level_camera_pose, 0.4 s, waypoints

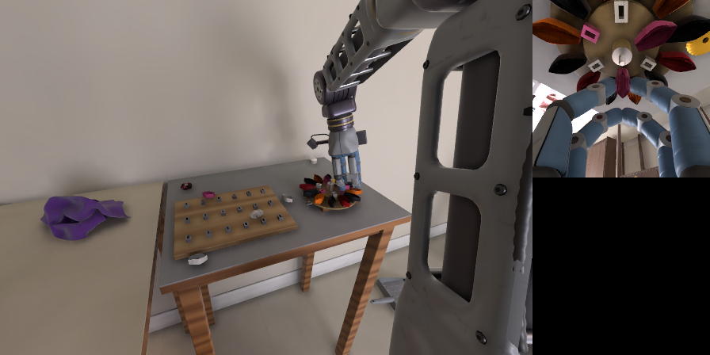R 223 283 500, 27 95 -12, 42 0 91, 11, tips 19 -11 147, 18 16 147, -18 6 143, -18 -5 143. Base. Head -19 28. Camera 344, 0 47 88, 100 0 0
R556571375527595488542500591011t500500500i500500500m500500500r500500500 B500500500 E500500

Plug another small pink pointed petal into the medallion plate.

R556572375527595487543500590000t500516492i500475489m500487493r500514492
